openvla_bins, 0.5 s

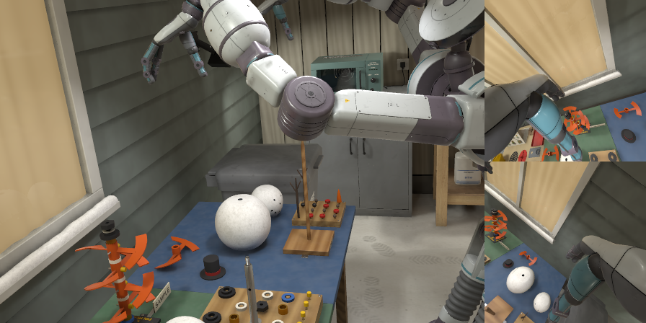R 105 -455 1859, 11 95 30, -99 7 15, 119, tips 21 -14 152, 30 130 154, 6 130 155. L -183 -245 1414, 11 94 32, 99 -8 -8, 119, tips 22 14 152, 30 -130 154, 6 -130 154. Base. Camera 914, -10 -94 -32

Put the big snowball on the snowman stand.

145 171 185 117 177 143 255 128 128 128 128 128 128 128 128 128 128 128 128 128 128 128 255 128 128 128 128 128 128 128 128 128 128 128 128
